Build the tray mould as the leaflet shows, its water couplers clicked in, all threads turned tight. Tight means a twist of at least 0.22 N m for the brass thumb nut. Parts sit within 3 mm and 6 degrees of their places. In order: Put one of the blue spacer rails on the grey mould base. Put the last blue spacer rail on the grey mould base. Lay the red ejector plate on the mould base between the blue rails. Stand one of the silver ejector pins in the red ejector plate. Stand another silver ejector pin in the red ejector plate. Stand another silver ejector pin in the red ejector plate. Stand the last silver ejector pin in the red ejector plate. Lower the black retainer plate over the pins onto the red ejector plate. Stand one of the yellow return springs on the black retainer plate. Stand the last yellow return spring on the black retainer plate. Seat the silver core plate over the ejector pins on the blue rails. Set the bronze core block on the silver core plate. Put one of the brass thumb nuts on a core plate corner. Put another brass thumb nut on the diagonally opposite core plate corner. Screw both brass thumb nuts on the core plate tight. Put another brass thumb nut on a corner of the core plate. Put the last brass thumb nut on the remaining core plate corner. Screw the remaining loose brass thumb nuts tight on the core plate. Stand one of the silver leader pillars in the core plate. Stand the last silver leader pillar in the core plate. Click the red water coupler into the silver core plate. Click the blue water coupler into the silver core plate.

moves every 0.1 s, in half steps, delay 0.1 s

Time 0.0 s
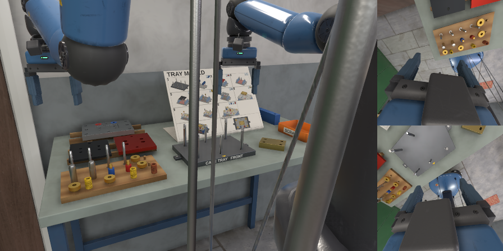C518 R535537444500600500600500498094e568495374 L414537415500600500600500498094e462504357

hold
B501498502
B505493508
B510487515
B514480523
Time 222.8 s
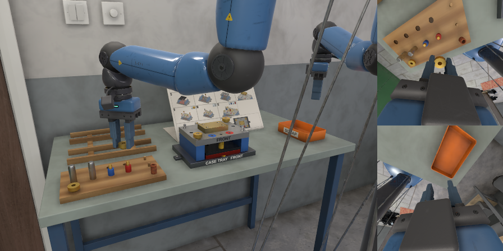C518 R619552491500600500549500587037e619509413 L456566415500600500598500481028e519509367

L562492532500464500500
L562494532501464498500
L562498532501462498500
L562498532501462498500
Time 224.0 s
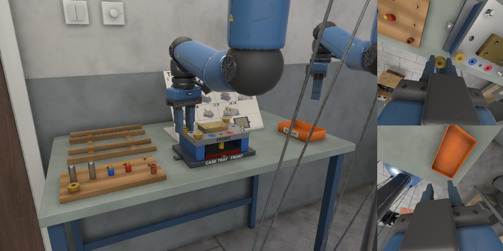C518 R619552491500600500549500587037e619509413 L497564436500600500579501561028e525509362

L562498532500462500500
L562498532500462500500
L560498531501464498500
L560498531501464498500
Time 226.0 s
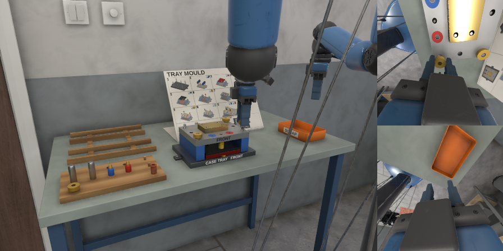C518 R619552491500600500549500587037e619509413 L544567461500600500490500600028e529507383

L500510500
L500510500
L500512500
L500514500
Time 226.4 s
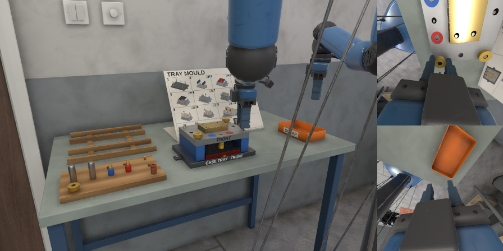C518 R619552491500600500549500587037e619509413 L544570461500600500490500600028e529507383

L500510500
hold
hold
hold
L500502500500498500510
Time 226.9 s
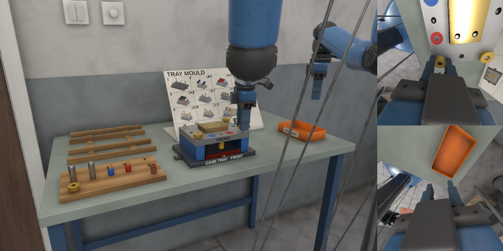C518 R619552491500600500549500587037e619509413 L545571461500600500490500600028e529507383

L500500500500498500509
L500500500500500500500
hold
L500498500
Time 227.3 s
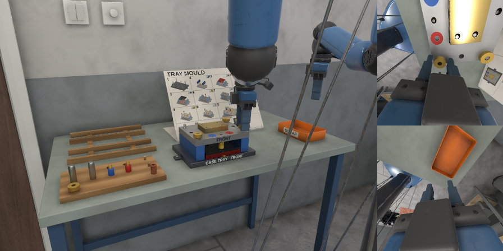C518 R619552491500600500549500587037e619510413 L545571462500600500490500599038e529507383

hold
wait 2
R498498499500466500500 L498484499
R500500500500432500500 L491470496500498500500
R500500500500420500500 L470474483500488500500
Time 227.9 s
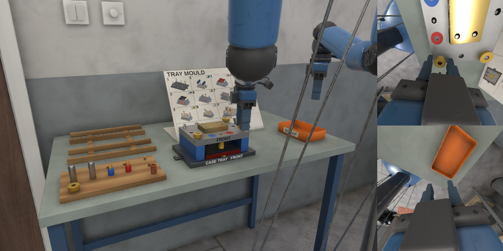C518 R619552491500600500540500592037e619509413 L544569461500600500490500599037e529507383

R500500500500418500500 L444484468500478500505
R499498497500418500500 L423490458500470500500
R499498497500418500500 L410494452500466500500
R500498500500418500500 L403498448500464500500
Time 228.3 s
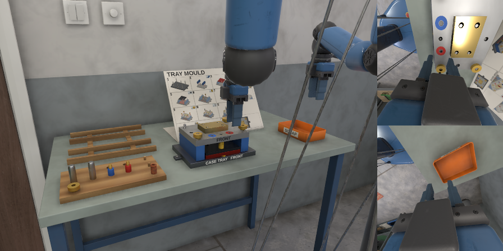C518 R619552491500600500479500598037e619509413 L533565456500600500475500597042e526508376

R500500500500418500500 L403500448500462500500
R500500500500418500500 L404500451499462502500
R500500500500418500500 L404500451499462502500
R500500500500418500500 L404500451499464502500
